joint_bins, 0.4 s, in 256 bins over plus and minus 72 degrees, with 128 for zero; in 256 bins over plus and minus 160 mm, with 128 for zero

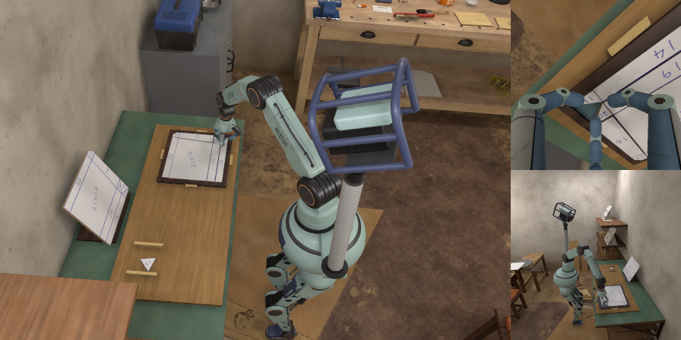R joints 52 49 84 10 41 -79, 352 -465 52, 4 0 -100, 94 34 4, 37, tips 0 -27 133, 23 13 132, -23 13 133. Torso joints 305. Base. Camera 239 896 1443, -2 -65 -76, -100 -4 6

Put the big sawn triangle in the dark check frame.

115 110 157 140 91 111 67 128 128 128 128 128 128 128 128 128 128 128 128 128
